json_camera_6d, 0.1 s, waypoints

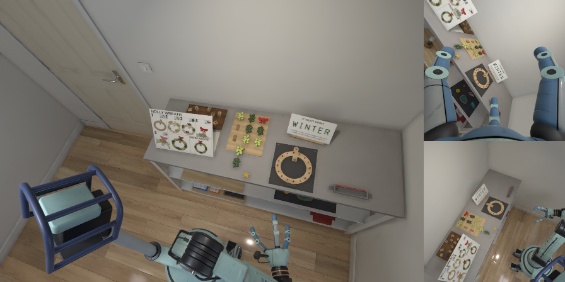R 236 337 945, -3 -78 63, 83 -37 -41, 142, tips 0 -82 147, 71 41 147, -71 41 147. Base. Camera 2266, -17 -47 -87
{"arm": {"position": [0.236, 0.337, 0.945], "rotation": [-0.554, -0.511, -0.658, 0.832, -0.369, -0.415], "gripper": 0.142, "thumb": [0.000, -0.082, 0.147], "index": [0.071, 0.041, 0.147], "middle": [-0.071, 0.041, 0.147]}, "base": [0.000, 0.000, 0.000]}

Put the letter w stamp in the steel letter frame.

{"arm": {"position": [0.236, 0.338, 0.944], "rotation": [-0.554, -0.512, -0.656, 0.832, -0.369, -0.414], "gripper": 0.142, "thumb": [0.000, -0.082, 0.147], "index": [0.071, 0.041, 0.147], "middle": [-0.071, 0.041, 0.147]}, "base": [0.005, -0.002, 0.000]}
